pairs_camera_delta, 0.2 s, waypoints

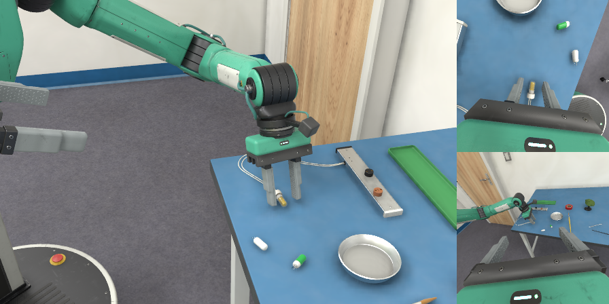R -196 -39 552, 74 5 67, 58 47 -67, 110. L 104 81 917, 13 96 26, -92 21 -32, 40. Camera 610, 0 -82 -57

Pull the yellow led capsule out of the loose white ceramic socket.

R: position x=+0 y=+0 z=+0 rotation rx=+0.0 ry=+0.0 rz=-0.1 | L: position x=+0 y=+6 z=+4 rotation rx=+0.0 ry=+0.0 rz=+0.1 grip=-5
